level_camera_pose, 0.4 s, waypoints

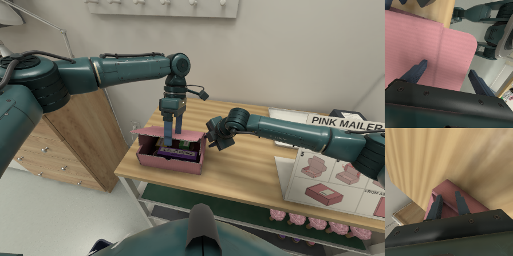R 70 464 424, -29 86 42, 42 51 -75, 31. L -60 349 343, -8 90 -43, -17 -44 -88, 100. Base. Head 3 43. Camera 1404, 0 68 73, 100 0 0
R518616356471586542542551425031 L485587336492590457483456412100 B500500500 E500500

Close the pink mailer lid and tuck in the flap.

R517620356473588540543548424030 L486591339493591460482460410100 E499500
